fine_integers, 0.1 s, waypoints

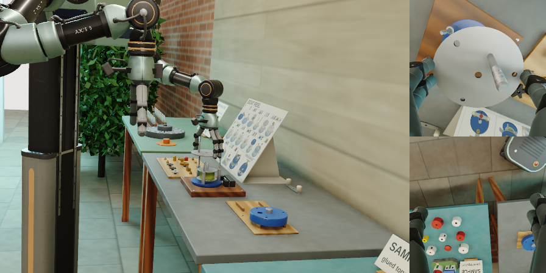R 383 -370 349, 3 0 -100, -50 87 -1, 126, tips 0 -75 146, 12 74 147, -12 74 147. L 290 387 144, 0 0 -100, -86 51 0, 108, tips 0 64 146, 12 -61 147, -12 -61 147. Base. Camera 857 -1321 519, -32 93 -18, 94 33 7
38331,-36961,34938,-8086,30091,-80,12610,0,-7494,14556,1152,7369,14672,-1152,7369,14671,28997,38668,14395,15605,-27221,-20,10815,0,6441,14625,1151,-6074,14707,-1151,-6094,14660,0,0,0

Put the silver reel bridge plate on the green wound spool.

38314,-36973,34930,-8086,30092,-61,12610,0,-7487,14559,1151,7361,14675,-1152,7361,14675,30464,36927,12985,15630,-27250,21,9376,0,4987,14821,1151,-5043,14831,-1151,-4941,14791,16,-21,-1
